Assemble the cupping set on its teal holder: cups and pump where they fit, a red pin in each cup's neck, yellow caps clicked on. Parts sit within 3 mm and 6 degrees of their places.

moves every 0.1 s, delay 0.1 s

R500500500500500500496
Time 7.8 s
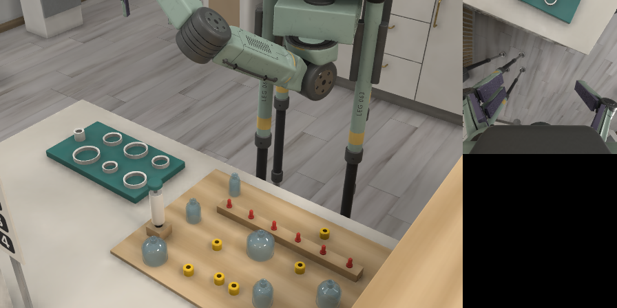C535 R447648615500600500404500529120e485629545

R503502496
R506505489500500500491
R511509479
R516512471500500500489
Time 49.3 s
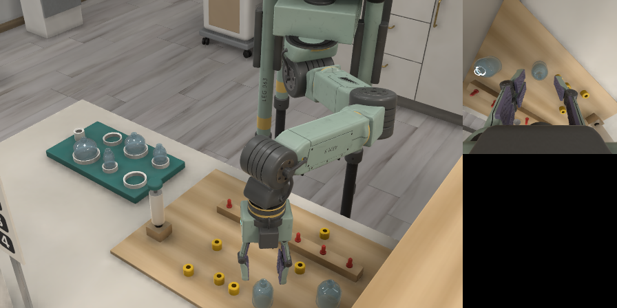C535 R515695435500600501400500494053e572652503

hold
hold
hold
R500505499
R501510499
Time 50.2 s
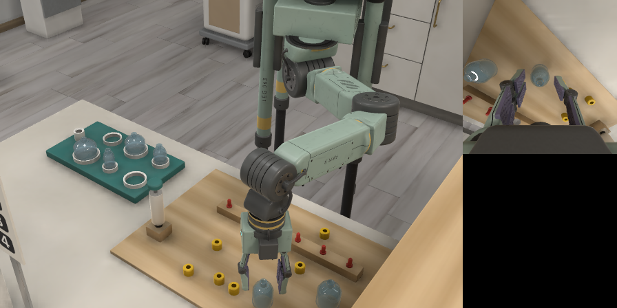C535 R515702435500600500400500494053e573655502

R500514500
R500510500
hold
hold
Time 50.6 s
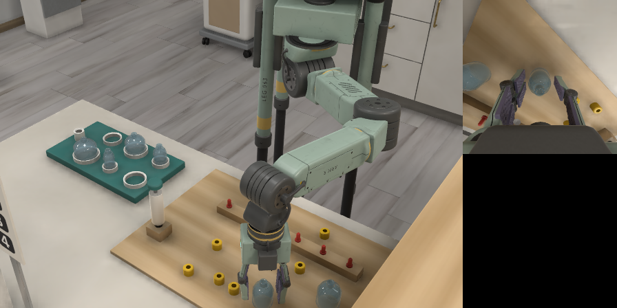C535 R515708435500600500400500494053e574658502

hold
R500500500500500500460
R500500500500500500460
R500500500500500500460
R500500500500500500460
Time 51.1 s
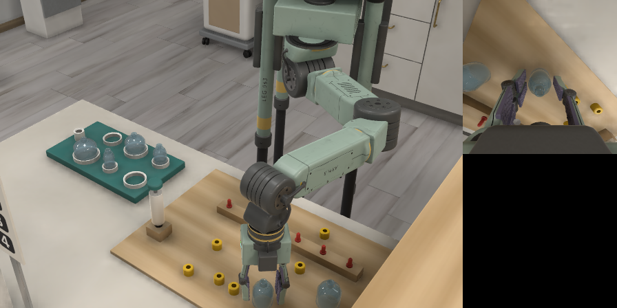C535 R515708435500600500400500494047e575659502

R500500500500500500461
hold
hold
hold
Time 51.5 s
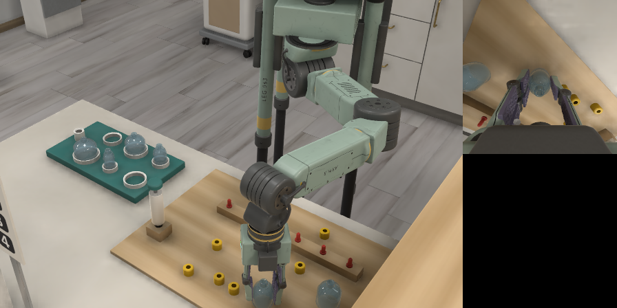C535 R515708435500600500400500494038e575659502

hold
hold
R499491502
R497483506
R490477518
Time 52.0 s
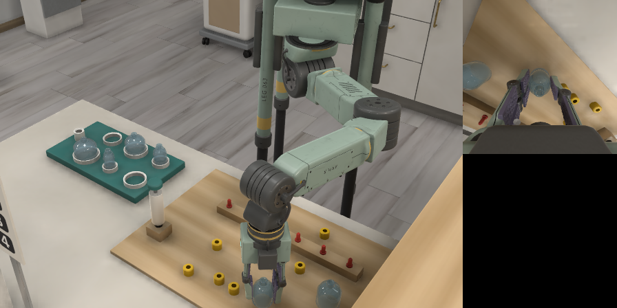C535 R515706435500600500400500494037e575658502

R483479531
R477482542
R473486549
R472489551
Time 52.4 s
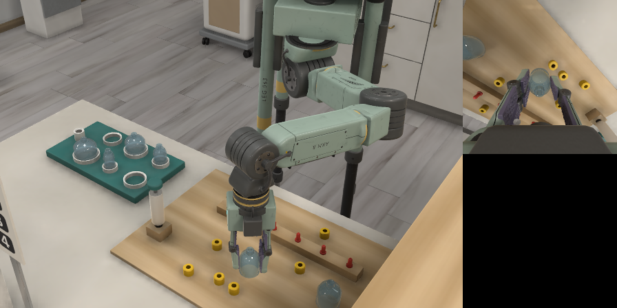C535 R508698449500600499400500494037e577653504

R471491552
R471492552
R470492552
R469492551
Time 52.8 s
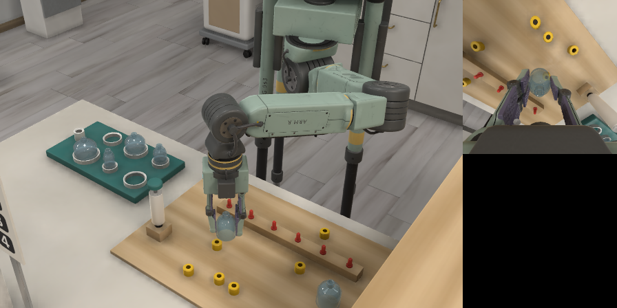C535 R498695467501600499400500494037e578650505

R469492549
R467492551
R467492549
R467492548
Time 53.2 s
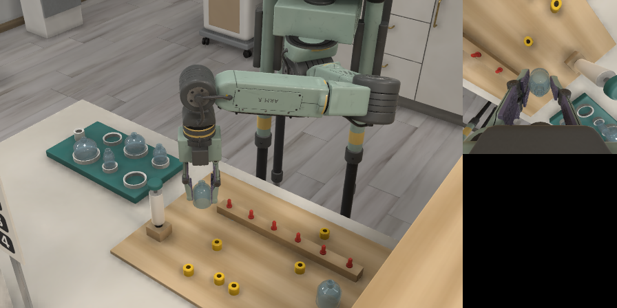C535 R483691490501600499400501494037e572645505

R465492549501500501500
R465492548e469485502
R465492548e466485503
R465491546e462490502
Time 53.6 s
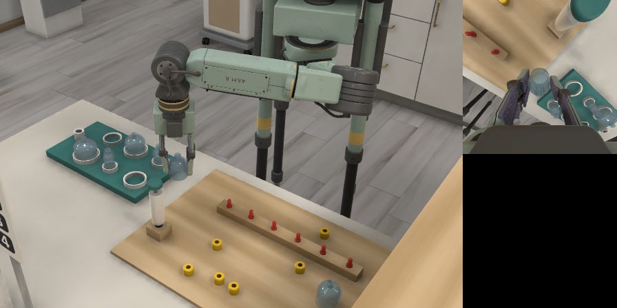C535 R469688510500600500400500494037e560640505

R463491546e456503498
R464492545e454503501
R462493546e452498506
R462492545
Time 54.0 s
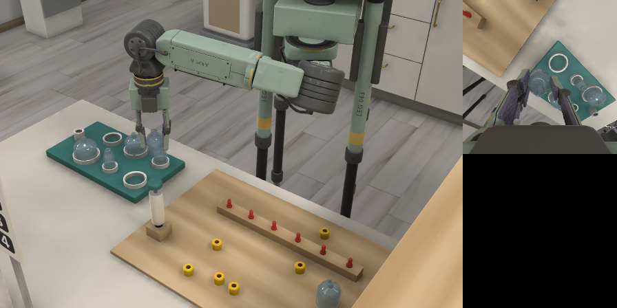C535 R455684529500600500400500494037e543639505

R462492545
R462492545e449503514
R462493545e449507516
R463500544
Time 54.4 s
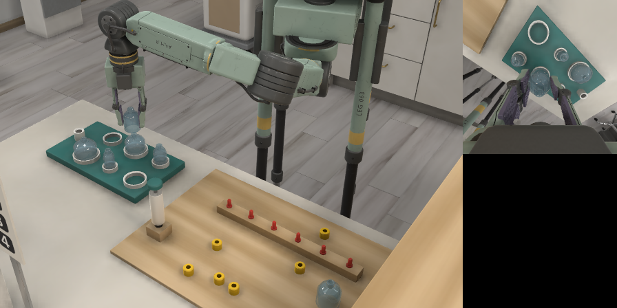C535 R439681548500600500400500494037e523637511

R464508543
R470523536
R476536528
R485540516
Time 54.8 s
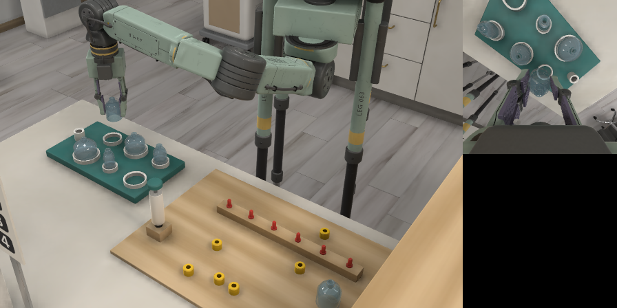C535 R427684563500600500400500494037e504639519

R493533507
R499524502
R500516500
hold
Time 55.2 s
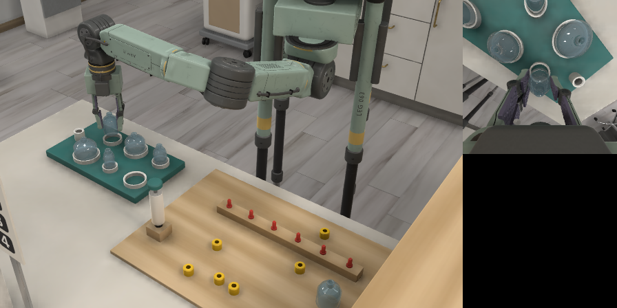C535 R423699567500600500400500494037e499645520

R500502499
hold
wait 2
R500503500
R500507501
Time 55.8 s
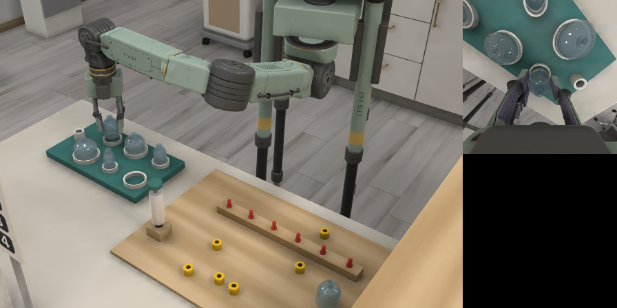C535 R423700567500600500400500494037e500645519

R500510501
R500510500
R500509500
R500507500
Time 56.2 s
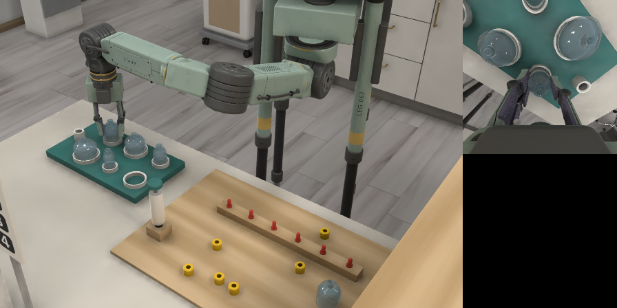C535 R423704567500600500400500494037e499647519

R500504500
hold
hold
R500501500500500500516
hold
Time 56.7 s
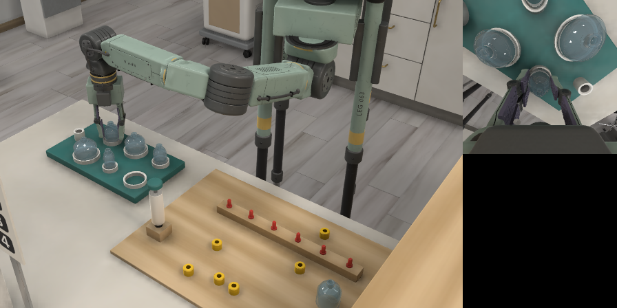C535 R423705567500600500400500494037e499648519

hold
hold
hold
hold
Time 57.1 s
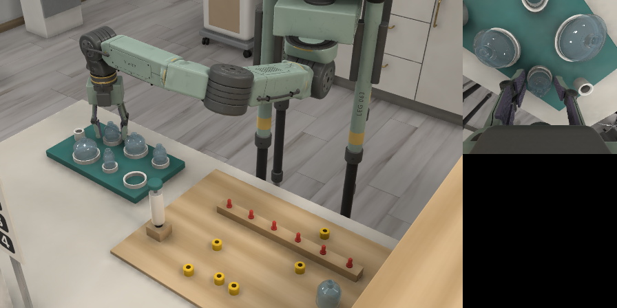C535 R423705567500600500400500494054e499648519

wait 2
R500491500
R500481499
R502469497
R506464493500500500503
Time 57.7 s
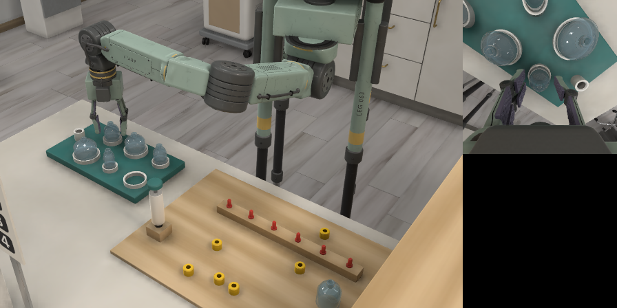C535 R423700567500600500400500494054e499646519

R518469481
R530479469500500499506
R538490460
R539497458
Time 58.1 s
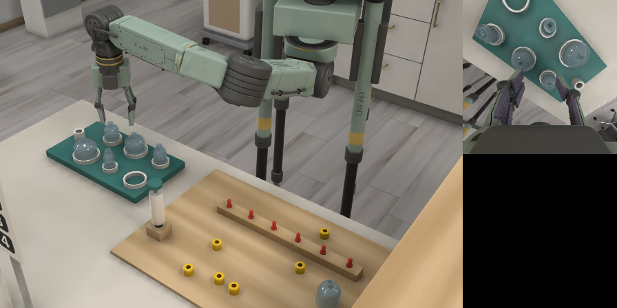C535 R429690560500600500400500494060e508641516

R539500458
R540501458
R540501458
R540501457
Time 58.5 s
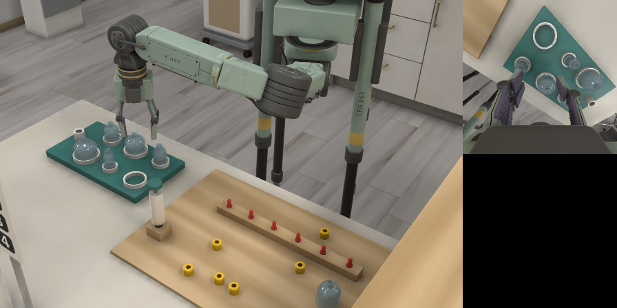C535 R445689543500600500400500494060e527642507

R539501458
R539501458
R539501459
R539500458
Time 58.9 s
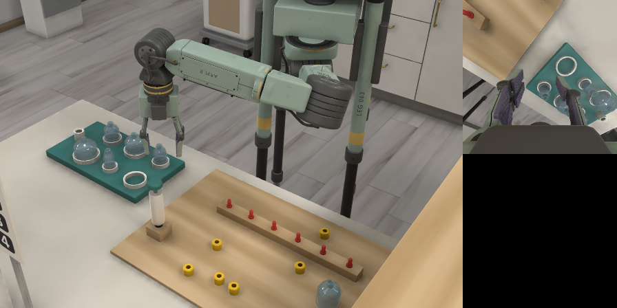C535 R463689524500600500400500494060e547645502

R538500459
R539501459
R539501458e542495509
R539501458e541491512
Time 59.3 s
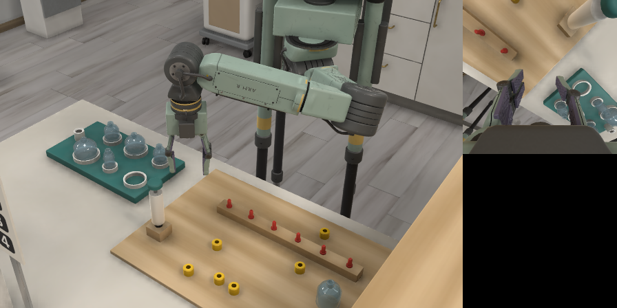C535 R477689509500600500400500494060e565650502

R540500458499500500500
R540501458
R540501458
R539500458e525493513
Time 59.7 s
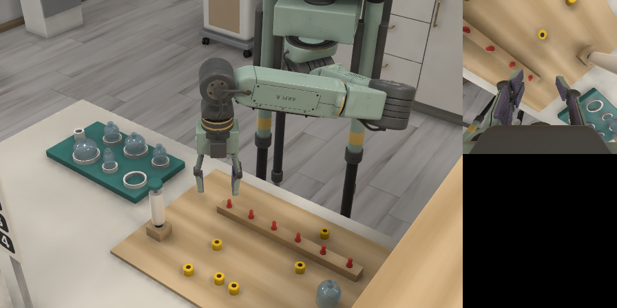C535 R495690489499600500400499494060e580649506

R538500459e521489513
R538500459
R539501459
R540501458
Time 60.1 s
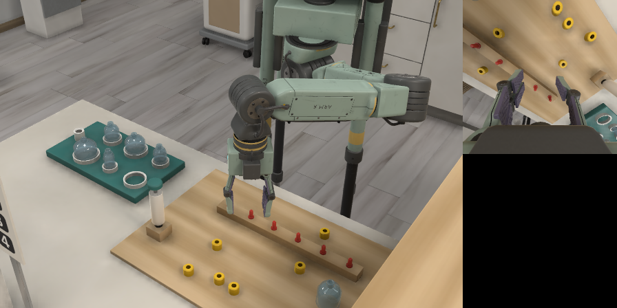C535 R511690473500600500400500494060e590648511

R539500458
R538500459
R538501459
R538502459
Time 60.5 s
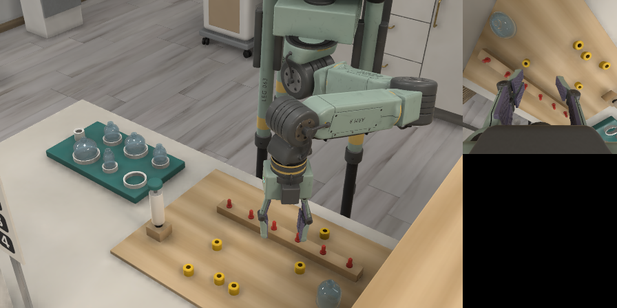C535 R525690457500600500400500494060e594651512

R537503459
R535504461
R529507469
R521509478
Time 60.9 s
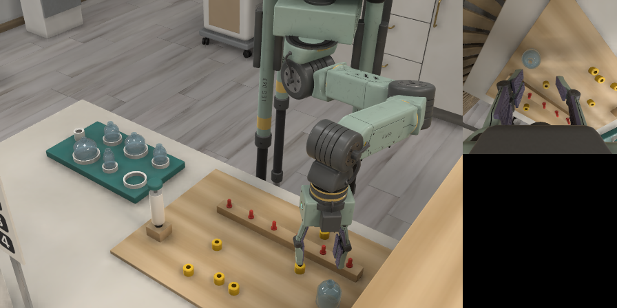C535 R542691439499600501400499494060e593652511

R511510487
R503509494
hold
hold
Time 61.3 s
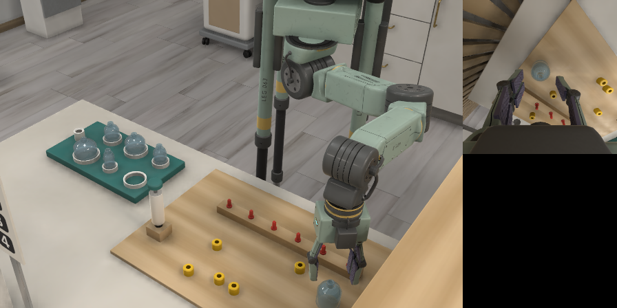C535 R547695434500600500400500494060e592654510

hold
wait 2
R499505500
R499511500
R499518500
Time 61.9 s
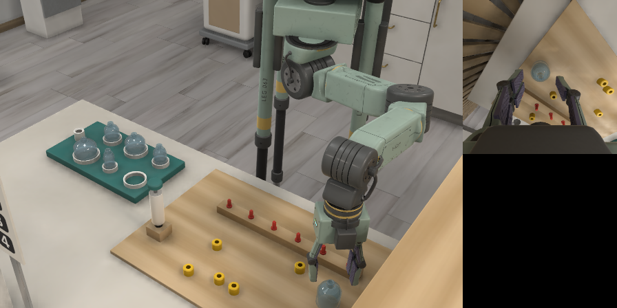C535 R547695435500600500400500494060e593655510

R499522499
R500522500
R500520500
R500513500
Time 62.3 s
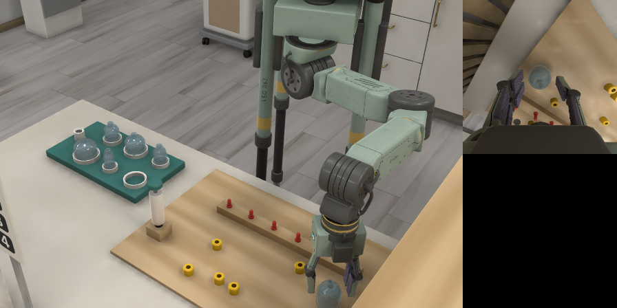C535 R546703434500600500400500494060e594659510

R500510500
hold
R500502500
hold
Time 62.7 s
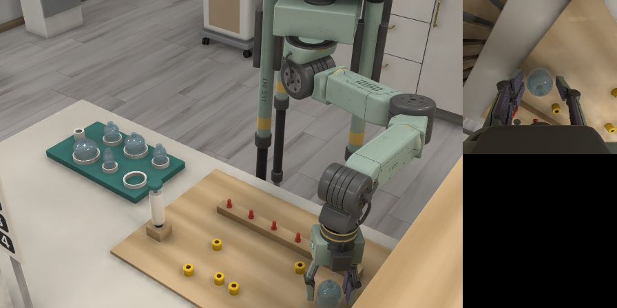C535 R546708434500600500400500494060e595661510

R500500500500500500460
R500500500500500500460
R500500500500500500460
R500500500500500500460
R500500500500500500460
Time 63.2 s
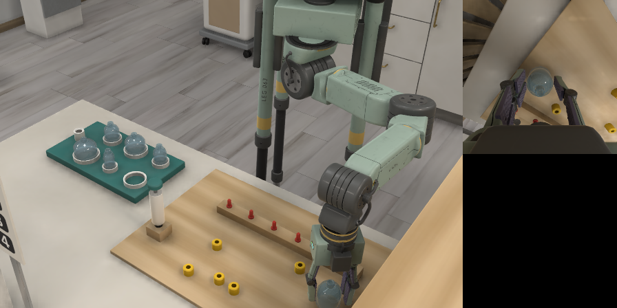C535 R546708434500600500400500494049e595661510

R500500500500500500490
R500500500500500500490
R500500500500500500490
hold
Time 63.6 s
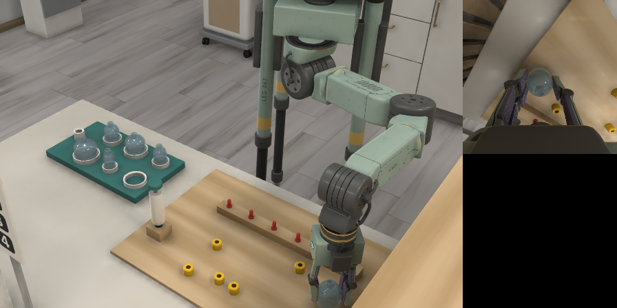C535 R546708434500600500400500494044e595661510

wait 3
R499491501
R496482503
R486476512
R475477521
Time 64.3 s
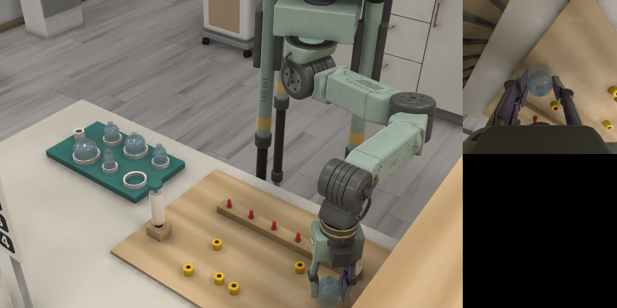C535 R546705435500600500400500494044e594659510

R465482530
R459489536501500500500
R456495539
R455497538
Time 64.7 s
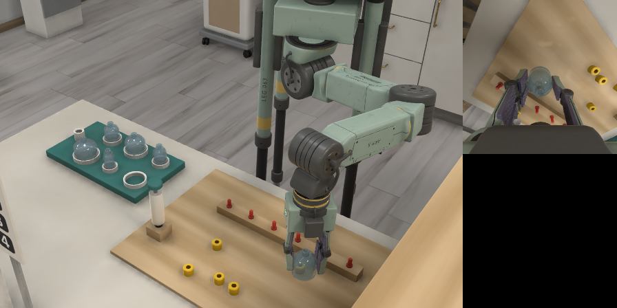C535 R533697446500600499400500494044e594655511

R454499539
R455499539
R454499539
R454499539
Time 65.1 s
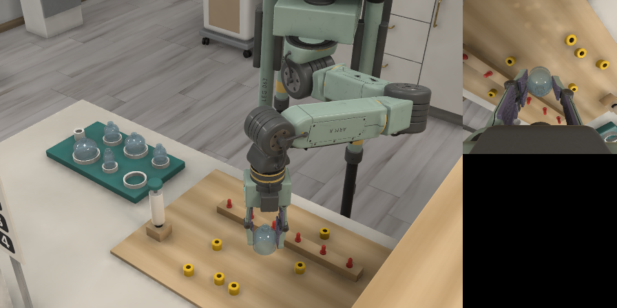C535 R517697460501600499400500494044e590653509

R454499539
R456499538
R455499539
R455499538
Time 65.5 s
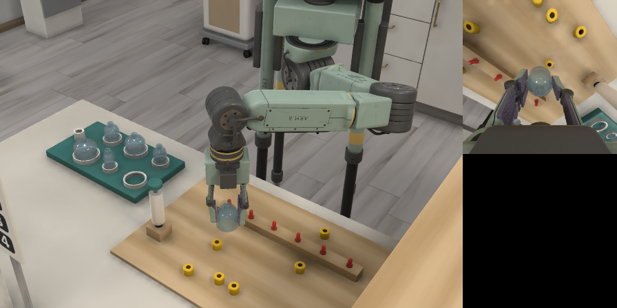C535 R496696478500600500400500494044e581651506

R454499539
R454499539
R455499538
R456499538
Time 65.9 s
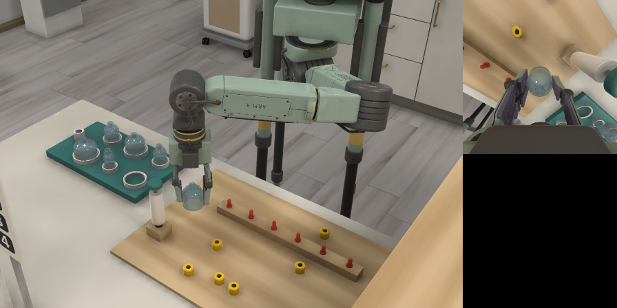C535 R478696494500600500400500494044e566648503

R455499539
R455499539
R455501539
R459503535
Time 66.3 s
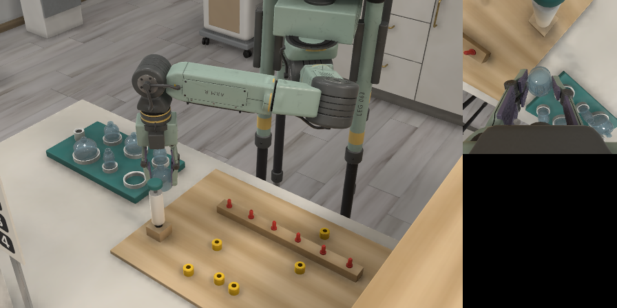C535 R459695510501600500400501494044e548645502

R466505529
R474508522
R485509512
R494509505
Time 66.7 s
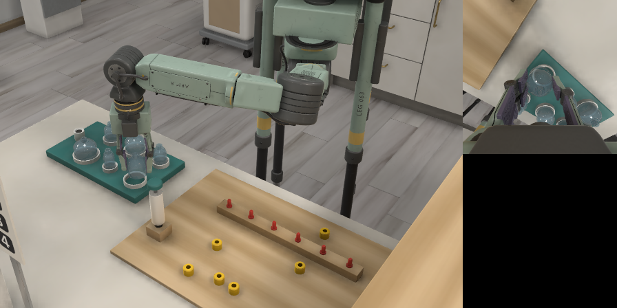C535 R445698522501600500400501494044e533645504

R499506501
hold
hold
hold
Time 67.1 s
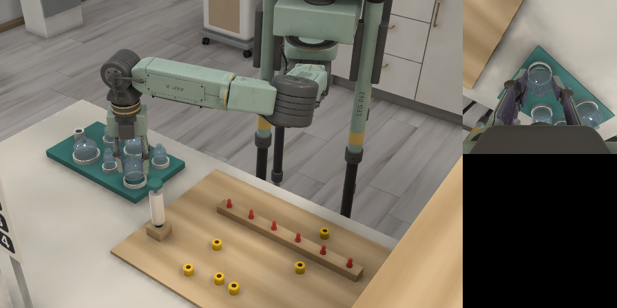C535 R443700524500600500400500494044e531646504

hold
R500505500
R500510500
R500513500
R500512500
hold
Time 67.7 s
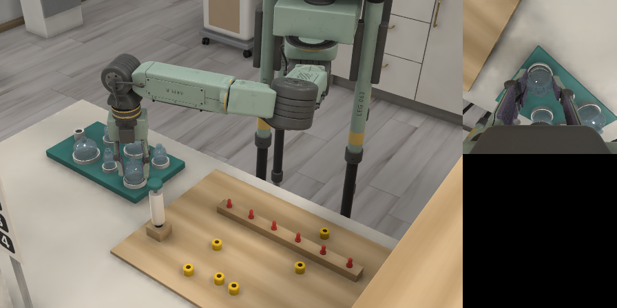C535 R443703524500600500400500494044e531648504

hold
R500500500
hold
R500500500500500500516
hold
